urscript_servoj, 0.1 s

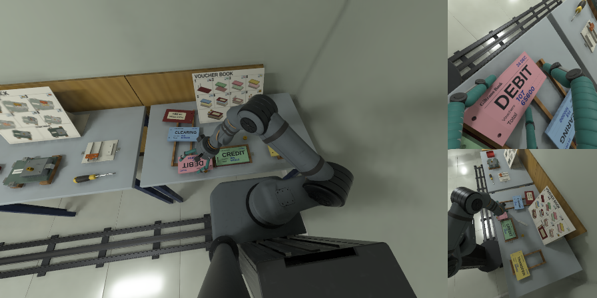R joints 82 -127 60 99 96 31 -62, 351 295 42, -1 61 -80, -2 80 61, 117. Torso joints 772. Base. Camera 4 161 807, 47 -6 -88, -13 -99 0
servoj([1.4289, -2.2137, 1.0500, 1.7204, 1.6680, 0.5380, -1.0902])
rq_move(22)
set_torso([0.772])
set_base([0.000, 0.000, 0.0000])

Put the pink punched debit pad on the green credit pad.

servoj([1.4325, -2.2127, 1.0471, 1.7249, 1.6650, 0.5393, -1.0924])
rq_move(45)
